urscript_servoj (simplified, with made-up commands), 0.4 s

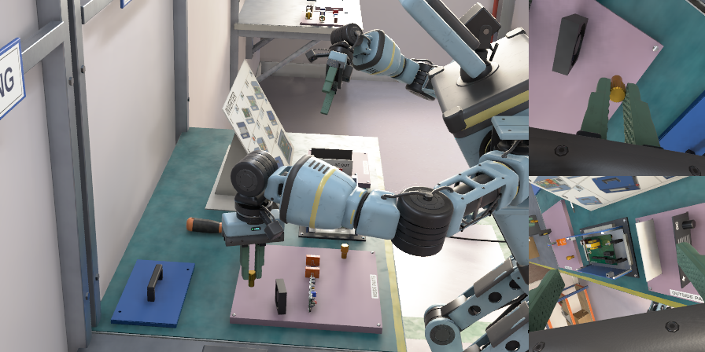R joints 64 70 -9 114 -65 80 42, 461 -304 178, 24 72 -65, 0 -67 -74, 110. L joints 118 54 -78 74 -95 98 127, 591 437 73, 0 0 -100, 95 31 0, 14. Torso joints 350. Base. Camera 482 1750 877, 6 -91 -41, -100 -8 3
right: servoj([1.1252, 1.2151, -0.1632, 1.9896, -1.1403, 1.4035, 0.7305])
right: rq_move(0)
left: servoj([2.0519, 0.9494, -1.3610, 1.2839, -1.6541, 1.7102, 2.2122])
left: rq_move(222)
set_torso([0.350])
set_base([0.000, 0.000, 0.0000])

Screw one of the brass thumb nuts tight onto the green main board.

right: servoj([1.1243, 1.2149, -0.1632, 1.9893, -1.1403, 1.4036, 0.7300])
left: servoj([2.0838, 0.9535, -1.3367, 1.5646, -1.5891, 1.7765, 2.3403])
left: rq_move(254)
set_base([0.000, 0.000, -0.0001])
